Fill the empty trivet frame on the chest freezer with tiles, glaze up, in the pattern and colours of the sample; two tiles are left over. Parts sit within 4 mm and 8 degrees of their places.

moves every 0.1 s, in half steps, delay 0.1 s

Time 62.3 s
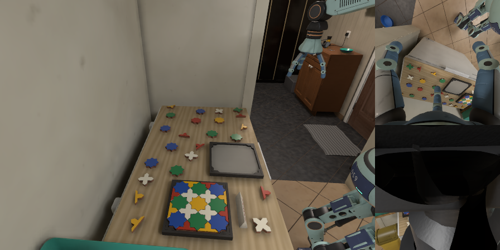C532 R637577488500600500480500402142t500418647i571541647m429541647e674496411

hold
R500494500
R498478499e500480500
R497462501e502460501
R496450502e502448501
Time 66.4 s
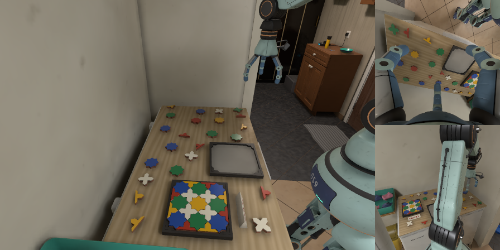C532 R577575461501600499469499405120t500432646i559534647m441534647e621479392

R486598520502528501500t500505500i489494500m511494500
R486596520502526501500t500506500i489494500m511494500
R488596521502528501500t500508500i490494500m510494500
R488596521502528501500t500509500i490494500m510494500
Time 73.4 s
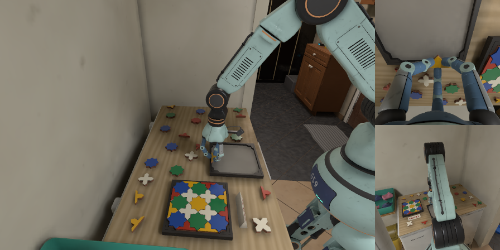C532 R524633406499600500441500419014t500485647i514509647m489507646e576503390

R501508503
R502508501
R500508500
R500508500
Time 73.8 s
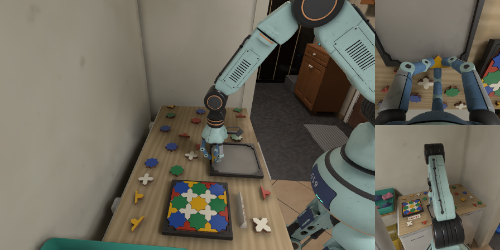C532 R524635406502600500442501419014t500485647i514509647m489507646e575504390

R500508500
R500506500
R500504500
hold
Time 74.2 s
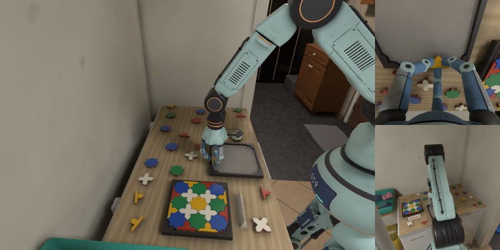C532 R524636406502600500442501419014t500485647i514509647m489507646e574505390

hold
Rt500503498i497497498m501499499
Rt500499500i499500500m501500500
Rt500498500i502501500m498501500
Rt500496500i504502500m496502500
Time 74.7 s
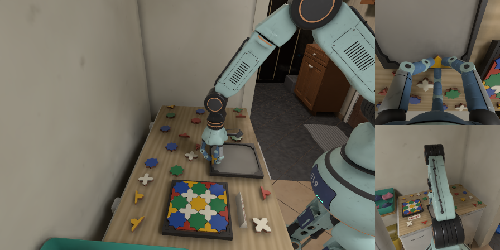C532 R524636406502600500442501419015t500484647i515509647m489507646e574505391

Rt500495499i505502499m494504500
Rt500496500i503501500m493504501
Rt500499500i501500500m494503501
Ri499500500m498501501
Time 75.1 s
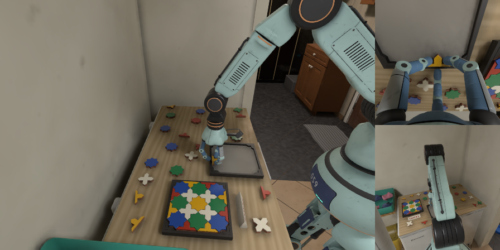C532 R524636406502600500442501419026t500479647i519511647m483510646e574505391

Ri499499500
Rm501499500
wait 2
R500492500t500488500i510506500m490506500
R496482502t500486500i511507500m489507500
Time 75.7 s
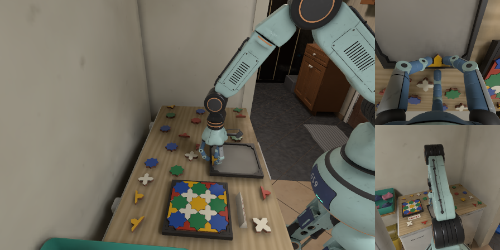C532 R524636406502600500442501419026t500479647i518510647m482511647e574505391

R481480512500506500500m490506500
R465484524500514500500
R456492532500522500500
R450498536500526500500
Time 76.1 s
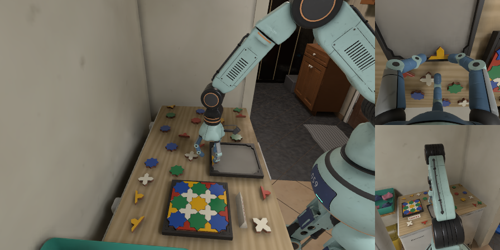C532 R520633409502600500438501422052t500466647i529517647m471517647e574505391

R450502536502528501500
R451504537501528503500
R457514531501522503500
R465522524499514502500
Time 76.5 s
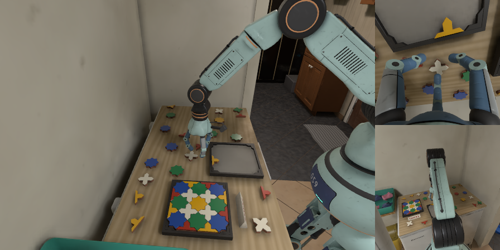C532 R510633417501600500423501436053t500465647i529517647m470518647e569512395

R480520514500506500500
R494514506502502501500
hold
R501502498
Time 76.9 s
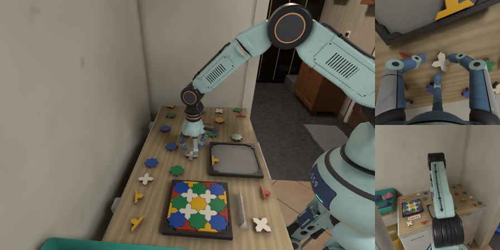C532 R505637420501600500419501441053t500465647i529517647m470518647e566517397

hold
hold
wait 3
R500508500t500505500i495497500m505497500
R501516498499500502500
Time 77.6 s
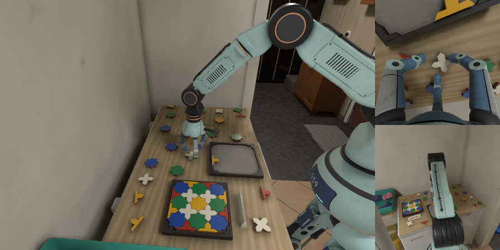C532 R505637420501600500419501441053t500465647i529517647m470518647e566517397

R501520498t500505500i495497500m505497500
R502516501t500505500i495497500m505497500
R500510500t500505500i495497500m505497500
Rt500505500i495497500m505497500
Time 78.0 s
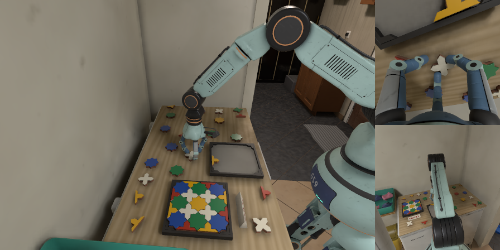C532 R505640420500600500419500441040t500472647i524514647m476514647e565519398

Rt500505500i495497500m505497500
Rt500505500i499499499m501500499
Rt500505500i499500499
Rt500505500
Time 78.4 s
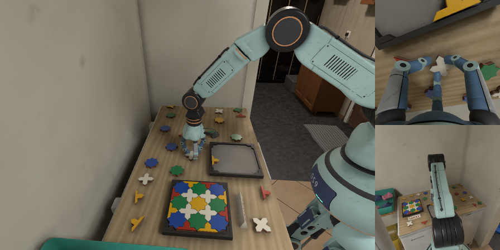C532 R505641420500600500419500441031t500478647i521511648m478512648e565519398

Rt500505500
Rt500505500m501500500
Rt500505500
Rt500505500
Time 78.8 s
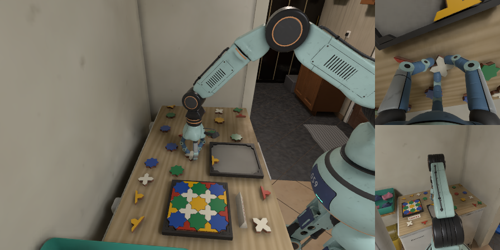C532 R505641420500600500419500441028t500484647i521512647m478513647e565519398

Rt500505500m501500500
Rt500505500
Rt500506500
Rt500502499i496498499m504498499
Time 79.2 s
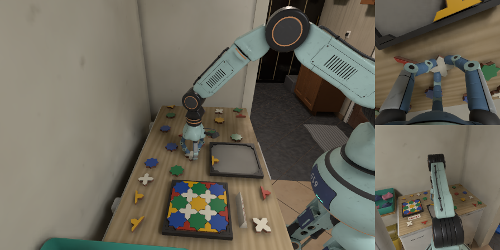C532 R505641420500600500419500441024t500490647i521512647m477513647e565519398

Rt500503497i492495497m508496497
hold
hold
Rm506497498
